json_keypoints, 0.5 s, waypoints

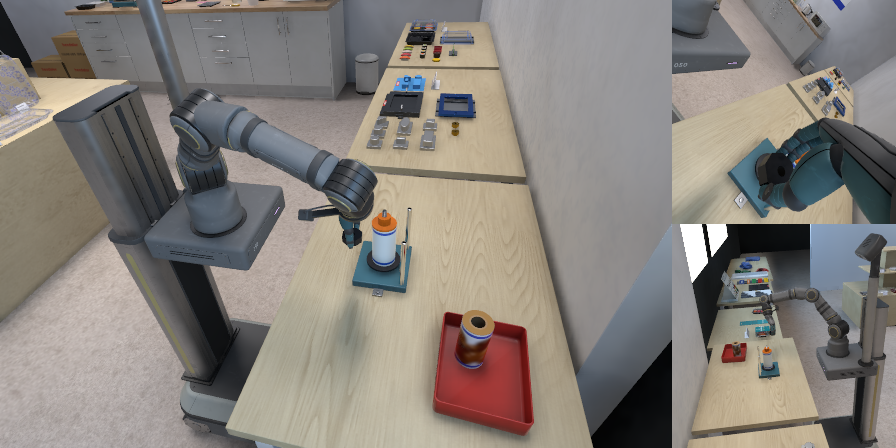R 455 -136 210, 0 0 -100, -14 99 0, 33, tips 13 16 105, 17 62 105, 4 62 105. Base. Camera 590 -702 708, -22 75 -63, 97 23 -6
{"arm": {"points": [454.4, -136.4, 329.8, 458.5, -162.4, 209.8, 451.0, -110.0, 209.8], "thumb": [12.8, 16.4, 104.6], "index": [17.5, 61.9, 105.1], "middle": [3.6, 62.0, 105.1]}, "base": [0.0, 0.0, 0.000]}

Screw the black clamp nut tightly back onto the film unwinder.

{"arm": {"points": [492.2, -40.2, 352.7, 501.9, -56.9, 232.8, 482.8, -23.6, 232.7], "thumb": [14.9, 43.3, 96.4], "index": [16.9, 43.7, 100.2], "middle": [3.2, 51.9, 102.3]}, "base": [-0.1, 0.1, 0.000]}
